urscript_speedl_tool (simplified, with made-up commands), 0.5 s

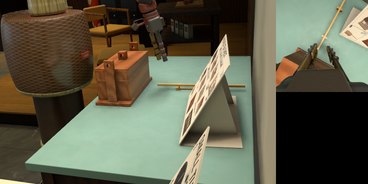R 78 368 1400, 22 97 6, 26 0 -97, 36. Base. Camera 1313, -3 35 93, 100 9 0

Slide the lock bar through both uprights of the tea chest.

speedl(in_tool([0.088, 0.043, 0.119, -0.18, 0.16, 0.63]), a=5)
rq_move(185)
set_base([0.000, 0.000, 0.000])
